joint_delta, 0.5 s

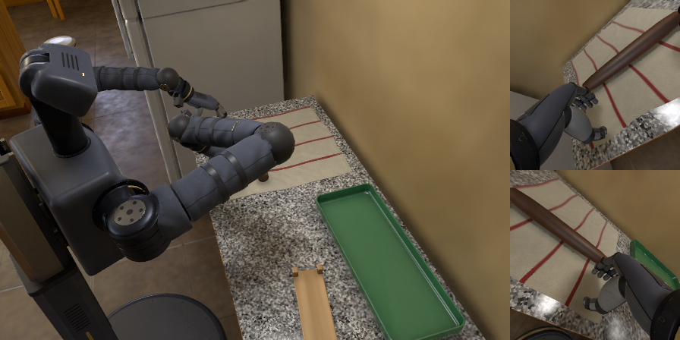R joints 98 8 -103 116 -115 101 -46, 427 13 849, 0 0 -100, 90 -43 0, 51, tips 15 14 124, 21 79 126, 4 80 126, -13 80 122, -28 82 110. L joints 76 67 -79 117 67 -57 29, 519 239 848, 0 0 -100, -90 43 0, 50, tips 15 -14 124, 21 -79 125, 4 -79 125, -12 -80 122, -28 -82 109. Torso joints 575. Base. Camera -79 -853 1723, 43 62 -66, 78 -63 -8

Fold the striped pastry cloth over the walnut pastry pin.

R464493454509461484535500t500499500i500500500m500500500r500500500l500500500 L458488481487448542518499t500500500i500500500m500500500r500500500l500499500 B500500500
